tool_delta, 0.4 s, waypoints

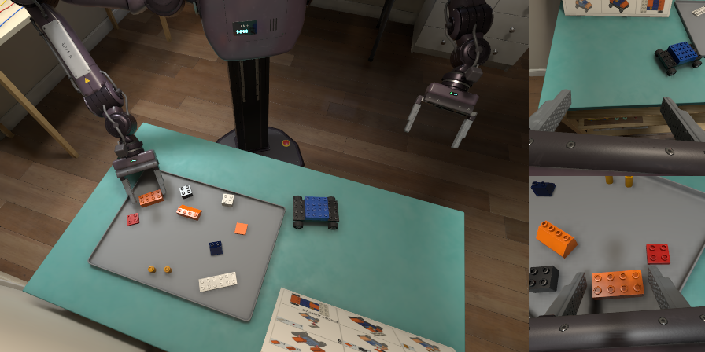R -337 771 398, 26 68 -69, -93 0 -36, 76. L 434 607 485, -33 64 -69, -90 0 44, 110. Base. Camera 807, 0 86 51, 100 0 0

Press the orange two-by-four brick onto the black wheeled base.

R492500508500500500500 L500500500 B500500500
